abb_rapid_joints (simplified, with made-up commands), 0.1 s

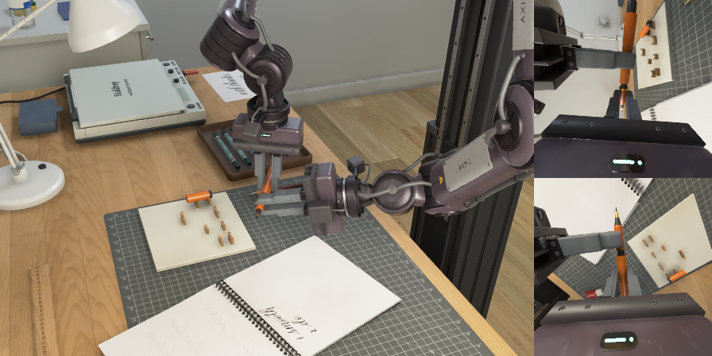R joints 29 24 -75 97 -78 -55 -91, 276 -42 874, 0 0 -100, 86 -51 0, 14. L joints 6 27 -103 75 67 2 -50, 299 17 872, 84 -48 -23, -20 11 -97, 10. Torso joints 921. Base. Camera 562 778 1432, -28 -80 -53, -95 33 0
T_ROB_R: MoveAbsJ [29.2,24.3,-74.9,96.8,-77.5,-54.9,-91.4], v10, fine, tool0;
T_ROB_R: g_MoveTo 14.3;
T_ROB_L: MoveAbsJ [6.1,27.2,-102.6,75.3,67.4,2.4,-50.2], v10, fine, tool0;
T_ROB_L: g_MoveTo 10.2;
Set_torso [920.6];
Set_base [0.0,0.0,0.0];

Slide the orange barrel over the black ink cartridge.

T_ROB_R: MoveAbsJ [29.4,23.6,-74.9,96.0,-77.6,-54.9,-91.5], v40, fine, tool0;
T_ROB_R: g_MoveTo 0.0;
T_ROB_L: MoveAbsJ [6.1,27.2,-102.6,75.3,67.3,2.4,-50.2], v10, fine, tool0;
T_ROB_L: g_MoveTo 0.4;
